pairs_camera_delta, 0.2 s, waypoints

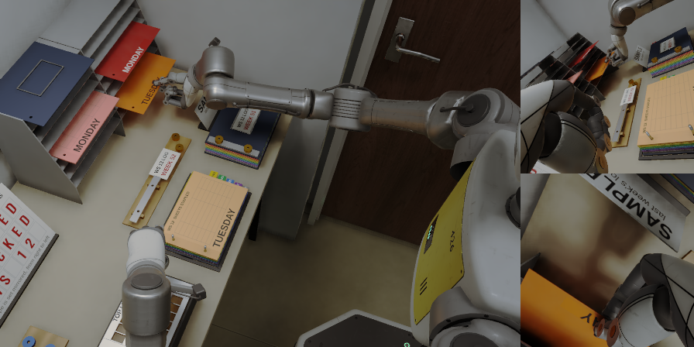R -272 -234 1378, -94 -17 30, 14 62 77, 0, tips 18 46 133, 18 56 135, 7 47 72, -11 44 64. L -209 166 1047, -13 33 94, 18 94 -30, 0, tips 25 -67 94, 24 -58 110, 6 -43 69, -11 -41 63. Base. Camera 1128, 8 -57 -82

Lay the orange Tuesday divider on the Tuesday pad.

R: position x=+40 y=+6 z=-14 rotation rx=-0.2 ry=+0.4 rz=-0.8 thumb thumb_x=+5 thumb_y=+39 thumb_z=-23 index index_x=+9 index_y=-41 index_z=-28 middle middle_x=+0 middle_y=+0 middle_z=-3 ring ring_x=+0 ring_y=+1 ring_z=-2 | L: position x=+0 y=+0 z=+0 thumb thumb_x=-1 thumb_y=+0 thumb_z=+8 index index_x=-1 index_y=+8 index_z=-34 middle middle_x=+0 middle_y=+0 middle_z=+0 ring ring_x=+0 ring_y=+0 ring_z=+0 | base forward=+0 left=+0 turn_left=+0.0
